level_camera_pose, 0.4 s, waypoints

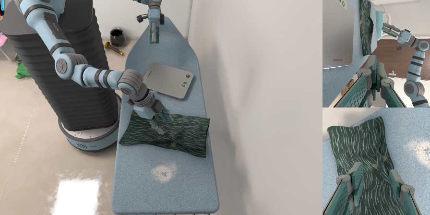R 12 738 440, 43 90 -9, -45 13 -88, 44. L -28 705 866, 0 22 -98, -4 -98 -22, 0. Camera 1735, 0 82 57, 100 -1 0
R503684360543590491455513412044 L493676466500522402496402478000

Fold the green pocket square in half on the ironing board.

R507684360551585489437529428037
